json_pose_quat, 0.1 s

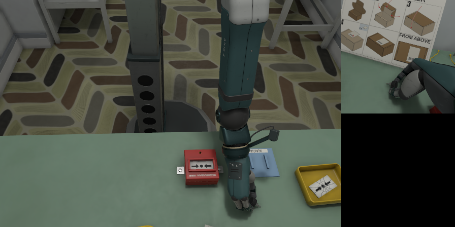R 218 -622 17, 45 -18 -87, -37 -93 0, 9, tips 15 28 125, 16 62 126, 6 44 74. Base. Camera 15 -859 701, -1 60 -80, 100 3 1
{"arm": {"position": [0.218, -0.622, 0.017], "rotation": [0.048, 0.950, -0.183, 0.248], "gripper": 0.009, "thumb": [0.015, 0.028, 0.125], "index": [0.016, 0.062, 0.126], "middle": [0.006, 0.044, 0.074]}, "base": [0.000, 0.000, 0.000]}

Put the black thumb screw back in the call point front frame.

{"arm": {"rotation": [0.047, 0.950, -0.182, 0.248], "gripper": 0.000, "thumb": [0.015, 0.035, 0.123], "index": [0.017, 0.054, 0.124], "middle": [0.006, 0.044, 0.072]}}
